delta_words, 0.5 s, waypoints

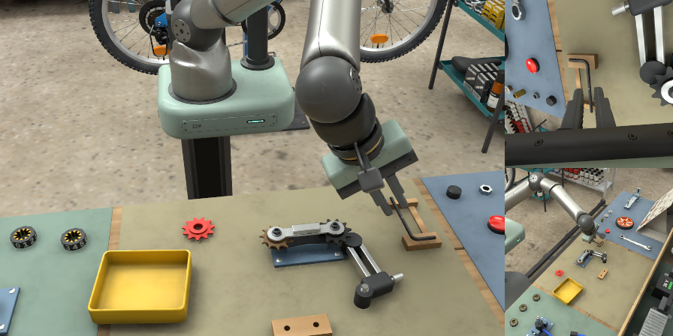R 197 486 539, 50 86 7, -86 50 -13, 13. Base. Camera 1426, -1 62 79, 100 1 0

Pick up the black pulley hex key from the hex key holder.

R right 20 down 39 away 17 tipaway 0 B500500500
